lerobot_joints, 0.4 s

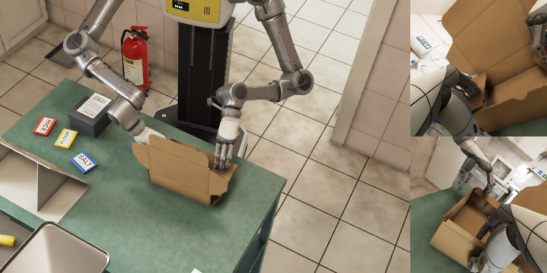R joints 57 27 -59 85 82 -48 -27, 660 64 871, 3 19 -98, 15 97 19, 22, tips 14 24 134, 16 77 135, 7 47 76, -11 45 67. L joints 14 37 -34 120 -7 -73 57, 610 259 893, 33 5 -94, -94 -11 -33, 80, tips 11 -3 134, 25 -99 135, 7 -100 135, -11 -99 131. Torso joints 753. Base. Camera 1778 466 2362, -64 -15 -75, -28 96 5
{"right_j1.pos": 57.0, "right_j2.pos": 27.0, "right_j3.pos": -59.3, "right_j4.pos": 84.7, "right_j5.pos": 81.9, "right_j6.pos": -47.8, "right_j7.pos": -27.3, "right_grip.pos": 21, "right_thumb_x.pos": 14.2, "right_thumb_y.pos": 23.8, "right_thumb_z.pos": 134.0, "right_index_x.pos": 16.4, "right_index_y.pos": 76.9, "right_index_z.pos": 134.7, "right_middle_x.pos": 6.9, "right_middle_y.pos": 47.1, "right_middle_z.pos": 75.7, "right_ring_x.pos": -10.7, "right_ring_y.pos": 44.6, "right_ring_z.pos": 67.1, "left_j1.pos": 13.6, "left_j2.pos": 36.6, "left_j3.pos": -33.6, "left_j4.pos": 120.1, "left_j5.pos": -6.9, "left_j6.pos": -73.0, "left_j7.pos": 56.7, "left_grip.pos": 77, "left_thumb_x.pos": 10.8, "left_thumb_y.pos": -3.1, "left_thumb_z.pos": 133.9, "left_index_x.pos": 24.8, "left_index_y.pos": -99.1, "left_index_z.pos": 135.2, "left_middle_x.pos": 6.8, "left_middle_y.pos": -99.9, "left_middle_z.pos": 135.0, "left_ring_x.pos": -11.4, "left_ring_y.pos": -99.2, "left_ring_z.pos": 131.5, "t1.pos": 752.9, "forward.pos": 0.0, "left.pos": 0.0, "turn_left.pos": 0.0}

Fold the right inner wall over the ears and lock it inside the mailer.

{"right_j1.pos": 57.3, "right_j2.pos": 27.0, "right_j3.pos": -59.8, "right_j4.pos": 84.6, "right_j5.pos": 81.4, "right_j6.pos": -48.4, "right_j7.pos": -26.7, "right_grip.pos": 4, "right_thumb_x.pos": 13.5, "right_thumb_y.pos": 35.4, "right_thumb_z.pos": 131.8, "right_index_x.pos": 17.8, "right_index_y.pos": 65.7, "right_index_z.pos": 133.1, "right_middle_x.pos": 6.9, "right_middle_y.pos": 47.3, "right_middle_z.pos": 74.8, "right_ring_x.pos": -10.7, "right_ring_y.pos": 44.6, "right_ring_z.pos": 67.0, "left_j1.pos": 13.9, "left_j2.pos": 36.6, "left_j3.pos": -33.6, "left_j4.pos": 119.0, "left_j5.pos": -3.5, "left_j6.pos": -74.0, "left_j7.pos": 56.4, "left_grip.pos": 63, "left_thumb_x.pos": 11.3, "left_thumb_y.pos": -3.1, "left_thumb_z.pos": 133.9, "left_index_x.pos": 24.8, "left_index_y.pos": -99.1, "left_index_z.pos": 135.2, "left_middle_x.pos": 6.4, "left_middle_y.pos": -72.5, "left_middle_z.pos": 133.1, "left_ring_x.pos": -11.3, "left_ring_y.pos": -99.4, "left_ring_z.pos": 131.4, "t1.pos": 751.9, "forward.pos": 0.0, "left.pos": 0.0, "turn_left.pos": 0.0}
